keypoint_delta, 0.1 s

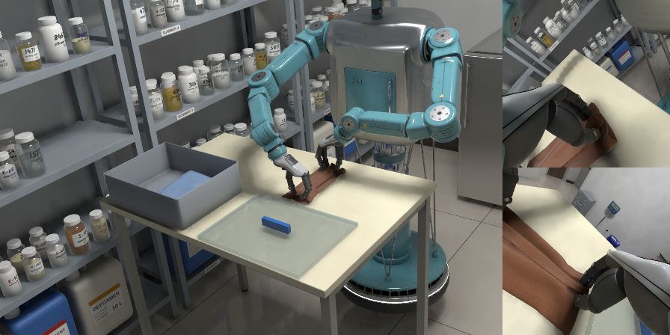R 47 928 1671, -1 100 1, 77 1 -64, 23, tips 15 29 124, 21 66 125, 4 68 125. L 174 923 1837, -1 100 1, 76 2 -65, 27, tips 15 -26 125, 21 -68 126, 4 -68 125. Base. Camera 953, -5 44 90, 99 12 0

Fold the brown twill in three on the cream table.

R502500499507500494491500507t500504499i500496499m500497500 L501500499496500504506500496t500496500i500504500m500502500 B500500500
